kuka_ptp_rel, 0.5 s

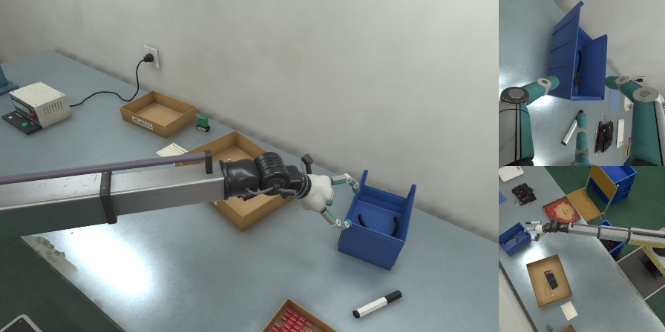R joints 40 192 195 4 -35 47, 844 -652 917, 65 -49 -58, -20 -85 49, 79, tips 0 -47 147, 41 24 147, -42 24 147. Torso joints 579. Camera 175 -826 1546, 64 44 -62, 59 -81 3

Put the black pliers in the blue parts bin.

PTP_REL {A1 0.00, A2 -34.4, A3 -34.4, A4 0.02, A5 0.07, A6 -0.02}
GRIP(79.4)
